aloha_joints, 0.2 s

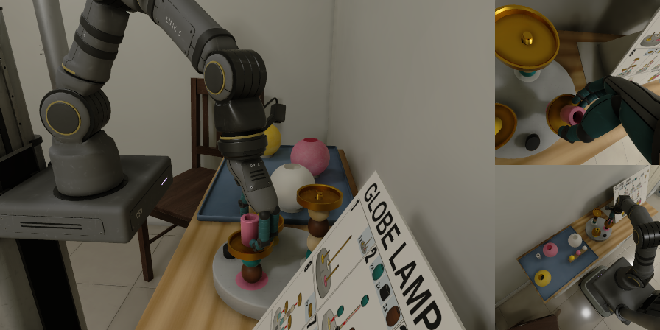R joints -4 24 -39 104 14 48 17, 425 -198 126, -24 37 -90, 49 -75 -44, 40, tips 13 13 104, 18 65 105, 3 66 105. Torso joints 506. Base. Camera 479 -659 410, -12 92 -38, 99 12 -3
[-0.069, 0.417, -0.687, 1.807, 0.243, 0.840, 0.291, 0.50, 0.013, 0.013, 0.104, 0.018, 0.065, 0.105, 0.003, 0.066, 0.105, 0.506, 0.000, 0.000, 0.000]

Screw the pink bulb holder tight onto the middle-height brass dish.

[0.096, 0.398, -0.511, 1.779, 0.292, 0.837, -0.302, 0.50, 0.012, 0.013, 0.104, 0.018, 0.065, 0.105, 0.003, 0.066, 0.105, 0.506, 0.000, 0.000, 0.000]
